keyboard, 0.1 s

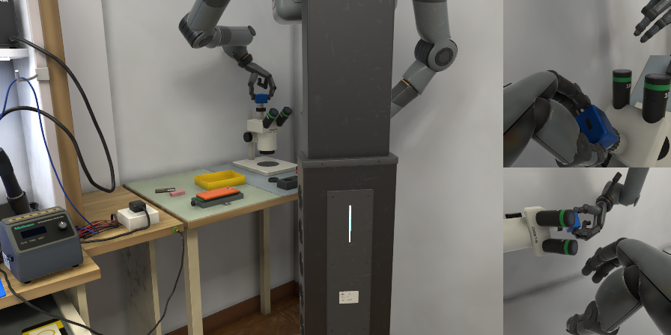R 224 216 1509, 19 38 90, -61 -68 41, 60, tips 16 8 124, 27 85 125, 6 85 125, -13 40 66. L 38 133 1689, 0 100 2, -100 0 -9, 43, tips 18 -13 124, 26 -72 125, 6 -72 124, -14 -43 56. Base. Camera 1178, -1 24 97, 100 2 0

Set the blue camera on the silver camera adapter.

L> e3 x15
